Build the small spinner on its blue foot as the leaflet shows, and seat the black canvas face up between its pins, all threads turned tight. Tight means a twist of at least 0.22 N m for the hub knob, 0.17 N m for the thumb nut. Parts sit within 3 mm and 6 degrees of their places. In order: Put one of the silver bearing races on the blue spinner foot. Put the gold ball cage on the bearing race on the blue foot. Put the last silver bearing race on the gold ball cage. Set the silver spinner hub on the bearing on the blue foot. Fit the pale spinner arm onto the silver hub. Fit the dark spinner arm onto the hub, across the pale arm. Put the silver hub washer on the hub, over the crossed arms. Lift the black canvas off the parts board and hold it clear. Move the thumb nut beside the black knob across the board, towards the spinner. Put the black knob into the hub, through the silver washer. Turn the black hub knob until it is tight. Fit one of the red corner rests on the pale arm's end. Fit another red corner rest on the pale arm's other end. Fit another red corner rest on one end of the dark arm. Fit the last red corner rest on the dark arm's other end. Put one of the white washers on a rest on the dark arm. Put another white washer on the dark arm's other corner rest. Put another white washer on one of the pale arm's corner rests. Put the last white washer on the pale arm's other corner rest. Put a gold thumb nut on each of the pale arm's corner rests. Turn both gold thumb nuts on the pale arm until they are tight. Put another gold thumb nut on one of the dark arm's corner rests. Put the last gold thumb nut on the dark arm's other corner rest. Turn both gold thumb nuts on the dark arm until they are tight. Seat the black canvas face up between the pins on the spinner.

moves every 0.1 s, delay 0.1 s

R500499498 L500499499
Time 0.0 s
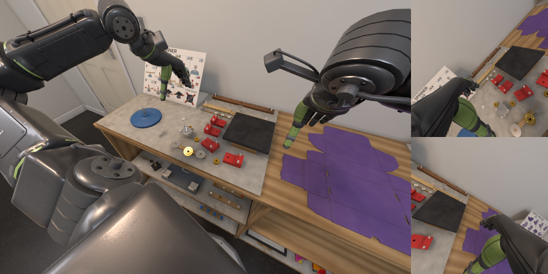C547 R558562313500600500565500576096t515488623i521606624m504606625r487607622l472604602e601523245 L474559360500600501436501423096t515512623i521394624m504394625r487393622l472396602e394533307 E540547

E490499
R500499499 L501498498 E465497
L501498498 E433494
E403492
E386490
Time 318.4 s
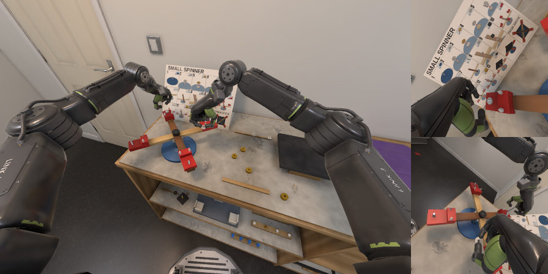C544 R497587351511599494403512522003t518533606i518559608m507543568r490541561l479540555e573554307 L444590401481598511448499415015t517474607i517432608m506457572r490460564l479460558e410550307 E503544

R485504465499463495500t499501499e476498504 L480479474496484491500l500500501
R486506463499464495500e475502504 L480484473497484491500
R485508462499466495500e475503503 L480491473498486491500
R485510462500469496500e479503502 L481498474498489493500
R488512467500479497500 L486505479498493496500
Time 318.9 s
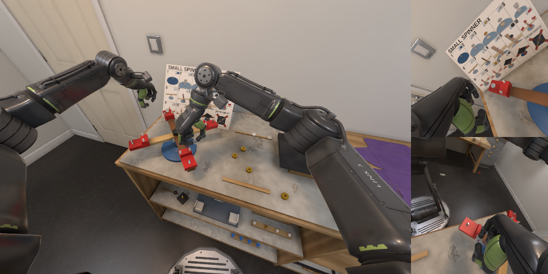C544 R489589333522597503413521456003t518532607i518559608m507543568r490541561l479540555e561554309 L434581387496600502474501403015t517475607i517432608m506457574r490460566l479461559e395545296 E503544

R492511475500491499500 L492507487499497498500
R497507487 L498505494
R501502496500500500500
hold
hold
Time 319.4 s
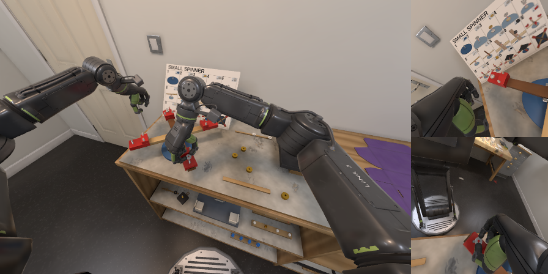C544 R485594322524597508424523439003t518532607i518559608m507543568r490541561l479540555e558556310 L430583381501600501481501402015t517475607i517432608m506457574r490460566l479461559e389546291 E503544

hold
hold
R500499499
R500499499
hold
hold
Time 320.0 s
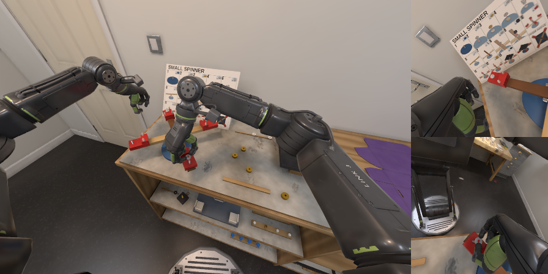C544 R485594322524597508424524439003t518532607i518559608m507543568r490541561l479540555e557556310 L430583381500600500481500402015t517475607i517432608m506457574r490460566l479461559e389546291 E503544

R501503498498501498500
R502507497497501496500
R502507497498501497500
R501505498
R501504499
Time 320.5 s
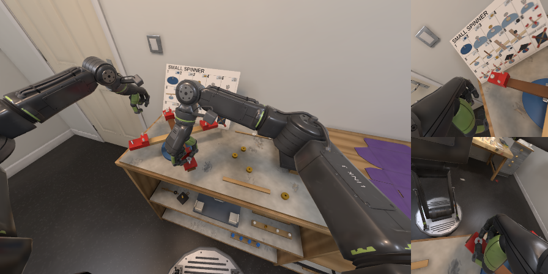C544 R485597322528596504424525440003t518532607i518559608m507543568r490541561l479540555e556557309 L430583381500600500481500402015t517475607i517432608m506457574r490460566l479461559e389546291 E503544

R501503499
R500502500
R500502500
hold
hold
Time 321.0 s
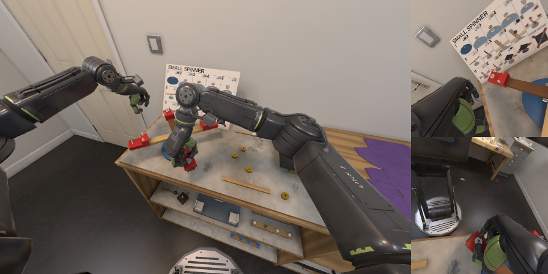C544 R485599322528596504424525440003t517532607i518559608m507543568r490541561l479540555e556558309 L430583381500600500481501402015t517475607i517432608m506457574r490460566l479461559e389546291 E503544

hold
R502502499500500499500
R502506499500500498500
R501506499
R501504499
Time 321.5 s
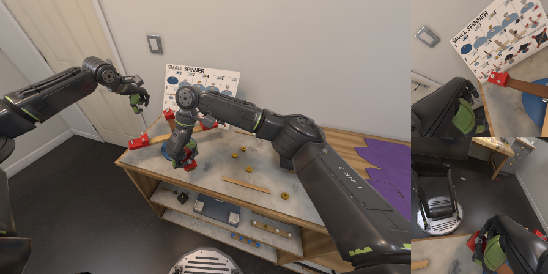C544 R485600322529595504425526440003t517532607i518559608m507543568r490541561l479540555e555559309 L430583381500600500481500402015t517475607i517432608m506457574r490460566l479461559e389546291 E503544

R501502499
R501501499
hold
hold
hold
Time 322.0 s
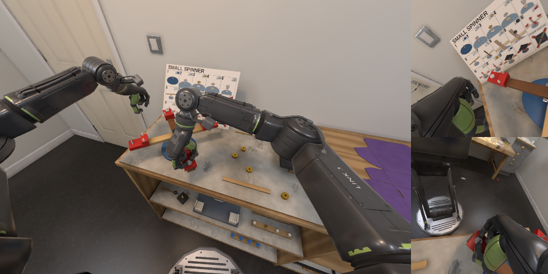C544 R485602322529595504425526440003t518532607i518559608m507543568r490541561l479540555e555560309 L430583381500600500481501402015t517475607i517432608m506457574r490460566l479461559e389546291 E503544

hold
Ri500499499
Rt500501500i500499500
R501499499t500498500i500502500
Rt500495501i499505500
Rt499492499i498511500m500500502r500500501l500500501
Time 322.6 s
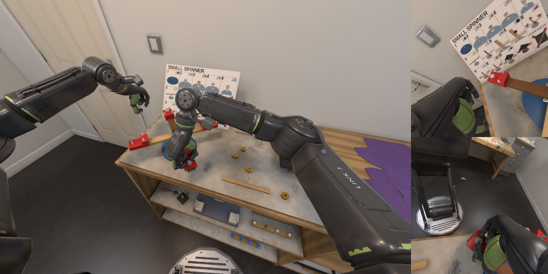C544 R485602322529595504425526440004t517532607i518559608m507543568r490541561l479540555e555560309 L430583381500600500481500402015t517475607i517432608m506457574r490460566l479461559e389546291 E503544

Rt500494500i499511500m500500504r500500502l500499502
Rt500498500i499509500m500500504l500499504
Ri499505500m500500504r500500502l501499503
R501498499r500500502l500500502
R501497499t500500499r500500502l500500501
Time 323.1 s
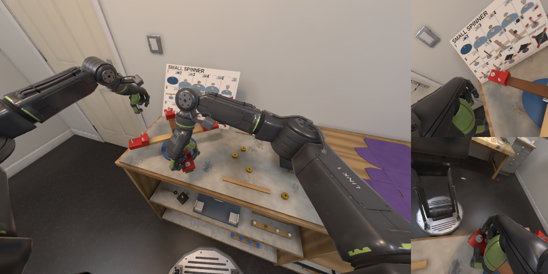C544 R485601322529595504425526440017t517525607i517571607m507543573r490541563l479539558e555560309 L430583381500600500481500402015t517475607i517432608m506457574r490460566l479461559e389546291 E503544

R501492499i500500501
R501484498i500499500r500499501
R511477500500505501500i500498500r500499501
R530473504500514502500i501497500r500499501
R548475513500523504500e552490495
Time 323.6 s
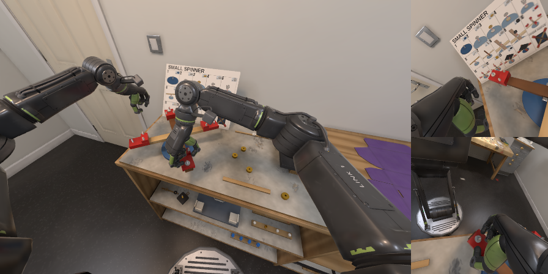C544 R487595322529596504423526442017t517525606i517571608m507543574r490541565l478539559e557557309 L430583381501600500481501402015t517475607i517432608m506457574r490460566l479461559e389546291 E503544

R557481523500530505500i500498500
R558488530500534505500
R556494534501537505500
R555498537503539505500
R553502537504539504500
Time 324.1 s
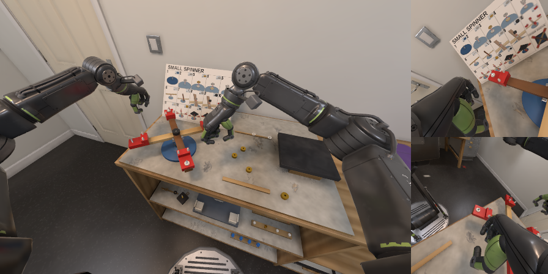C544 R515587335519598490402518494016t517525606i517569608m507543574r490540566l478539559e587555302 L430583381500600500481500402015t517475607i517432608m506457574r490460566l479461559e388546291 E503544

R550506536504539504500e536501477
R549510537505540504500
R548513538506539503500
R547517540506539501500
R544524541506538500500
